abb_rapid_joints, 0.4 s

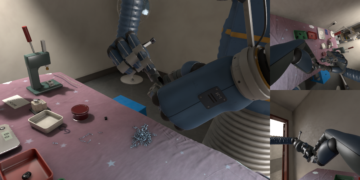R joints 114 13 -11 106 -64 102 47, 674 -185 314, 28 91 -32, 69 4 72, 14, tips 26 47 198, 29 104 200, 11 70 118, -18 65 107. L joints 88 22 82 73 136 47 -133, 691 -134 303, -59 -74 -32, -73 33 60, 0, tips 26 -59 197, 31 -89 200, 11 -71 102, -19 -68 91. Torso joints 255. Camera 1108 131 530, -67 -59 -45, -67 74 3
T_ROB_R: MoveAbsJ [113.8,12.8,-10.9,105.6,-63.7,101.7,47.3], vmax, fine, tool0;
T_ROB_R: g_MoveTo 14.1;
T_ROB_R: Set_thumb [26.2,47.0,197.7];
T_ROB_R: Set_index [28.6,103.6,200.4];
T_ROB_R: Set_middle [10.6,70.4,117.9];
T_ROB_R: Set_ring [-18.5,64.6,106.5];
T_ROB_L: MoveAbsJ [88.0,22.4,82.1,73.0,136.0,47.1,-132.5], vmax, fine, tool0;
T_ROB_L: g_MoveTo 0.0;
T_ROB_L: Set_thumb [26.5,-58.8,197.2];
T_ROB_L: Set_index [30.5,-88.7,200.0];
T_ROB_L: Set_middle [11.0,-71.4,101.6];
T_ROB_L: Set_ring [-18.6,-68.3,90.6];
Set_torso [254.8];

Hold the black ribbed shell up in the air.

T_ROB_R: MoveAbsJ [125.2,14.9,-16.7,116.8,-62.5,93.0,48.5], vmax, fine, tool0;
T_ROB_R: g_MoveTo 14.6;
T_ROB_R: Set_thumb [26.5,47.3,197.8];
T_ROB_R: Set_index [28.5,103.5,200.3];
T_ROB_R: Set_middle [10.2,70.4,119.0];
T_ROB_R: Set_ring [-18.5,64.6,106.7];
T_ROB_L: MoveAbsJ [88.3,22.4,81.5,72.9,136.7,47.0,-133.0], vmax, fine, tool0;
T_ROB_L: Set_thumb [29.3,-78.4,190.4];
T_ROB_L: Set_index [33.9,-67.8,191.8];
T_ROB_L: Set_middle [11.0,-71.4,101.5];
T_ROB_L: Set_ring [-18.6,-68.4,90.6];
